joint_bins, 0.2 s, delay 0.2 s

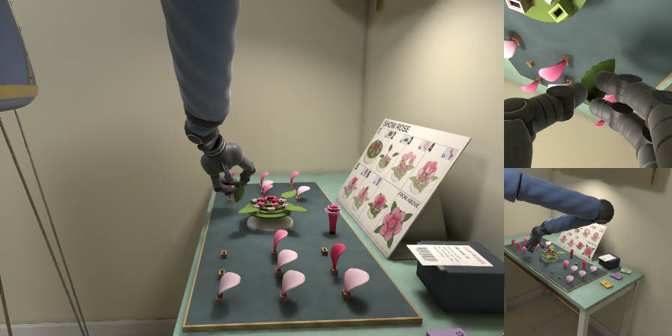R joints 74 43 -115 118 -9 -33 -39, 676 5 900, 46 55 -70, -89 26 -38, 4, tips 0 -12 176, 15 16 178, -15 13 176. Torso joints 865. Base. Camera 435 -926 1174, 28 93 -23, 96 -30 -2

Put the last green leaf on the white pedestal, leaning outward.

111 129 127 119 171 149 100 0 128 128 128 128 128 128 128 128 128 127 128 128 128
